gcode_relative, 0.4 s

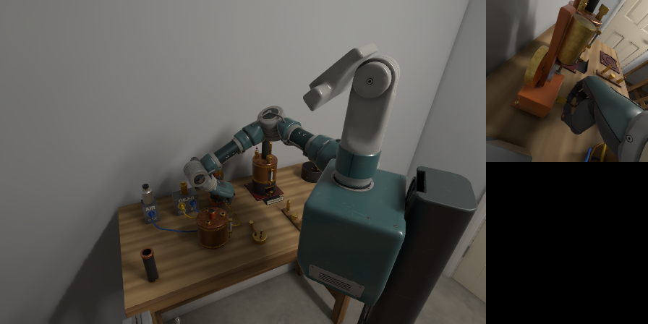R 511 -206 37, 15 -12 -98, -63 -78 0, 0, tips 17 41 106, 18 60 109, 7 45 63, -10 42 56, -22 42 51. Base. Camera 20 494 701, 43 -76 -49, -87 -50 0

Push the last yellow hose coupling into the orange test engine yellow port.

G91 G1 X2.2 Y-1.4 Z0.4 A0.0 B0.0 C0.0 S11.7
M100 (thumb) -6.5 -42.2 24.4
M100 (index) -9.5 44.2 24.3
M100 (middle) 0.0 0.1 8.5
M100 (ring) 0.5 -1.5 7.1
M100 (little) 0.3 -1.9 7.3
M100 (base) -0.3 0.2 0.0
